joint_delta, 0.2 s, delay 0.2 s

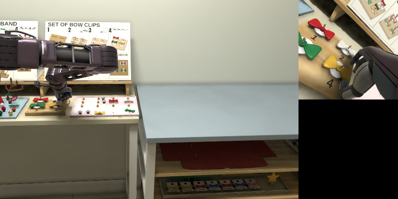R joints 79 44 -112 124 25 -60 84, 436 -73 30, 1 1 -100, 94 34 2, 26, tips 13 12 91, 13 66 91, 5 36 62, -8 33 56, -18 33 50. Torso joints 611. Base. Camera -618 -817 578, 88 28 -38, 31 -95 3

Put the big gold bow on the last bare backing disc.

R502508496489511512484501t500500500i500500500m500500500r500500500l500500500 B500500500
